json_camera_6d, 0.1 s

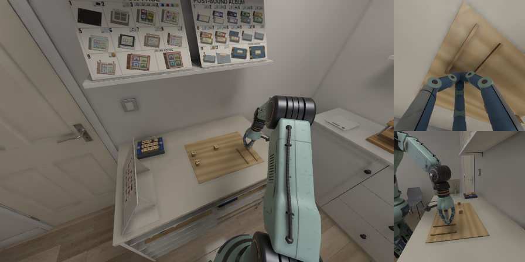R 346 96 889, -5 73 68, -92 23 -31, 0, tips 0 -6 147, 7 4 147, -7 4 147. Base. Camera 722, 0 -76 -65
{"arm": {"position": [0.346, 0.096, 0.889], "rotation": [0.380, 0.642, -0.666, -0.924, 0.227, -0.308], "gripper": 0.000, "thumb": [0.000, -0.006, 0.147], "index": [0.007, 0.004, 0.147], "middle": [-0.007, 0.004, 0.147]}, "base": [0.000, 0.000, 0.000]}

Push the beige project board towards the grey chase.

{"arm": {"position": [0.404, 0.104, 0.884], "rotation": [0.373, 0.623, -0.687, -0.928, 0.238, -0.287], "gripper": 0.000, "thumb": [0.000, -0.001, 0.145], "index": [0.002, 0.001, 0.144], "middle": [-0.001, 0.001, 0.144]}, "base": [0.000, 0.000, 0.000]}
